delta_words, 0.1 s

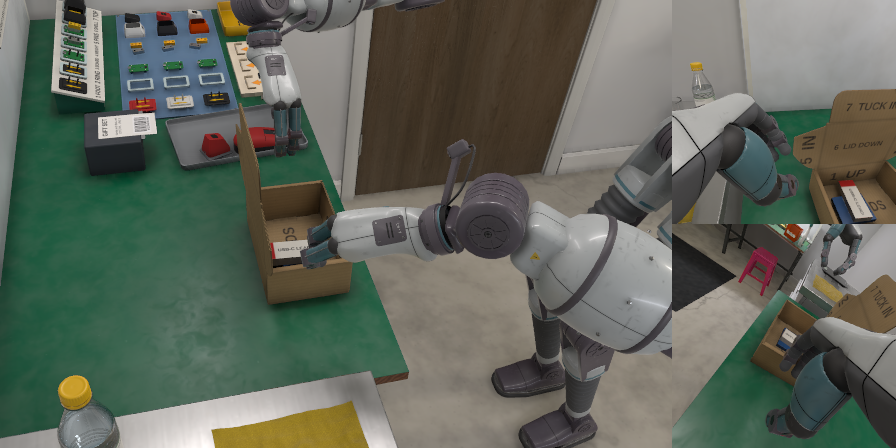R -54 803 1123, 1 100 0, 25 0 -97, 61, tips 22 18 153, 30 98 154, 6 99 155. L 44 712 727, -31 81 50, 93 14 35, 31, tips 21 -32 153, 29 -83 155, 6 -84 155. Base. Camera 1731, 4 68 74, 100 -6 0

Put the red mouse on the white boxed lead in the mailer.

R left 16 down 5 away 49 tipaway 0 open 1t500499500m500501500 L up 1 close 1t500499500i500500500m500499500
